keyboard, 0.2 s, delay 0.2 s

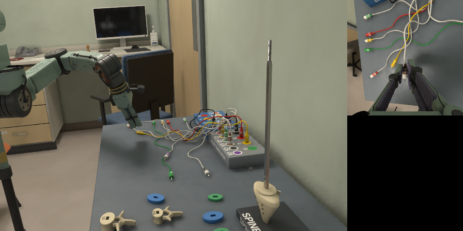R -170 384 1172, 25 93 28, 3 28 -96, 11. Base. Camera 1221, -2 30 95, 100 6 0

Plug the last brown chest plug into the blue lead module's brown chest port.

> d22 r14 s5 i3 q4 l7 x11
